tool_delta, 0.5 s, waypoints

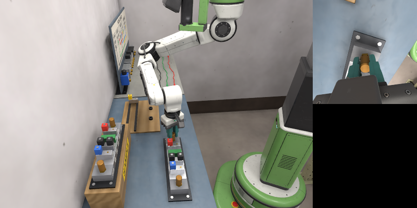R 44 644 676, 0 100 0, 87 0 50, 22. Base. Camera 1576, -3 56 83, 100 5 0

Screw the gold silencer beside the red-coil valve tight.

R497499499500499634478 B500500500
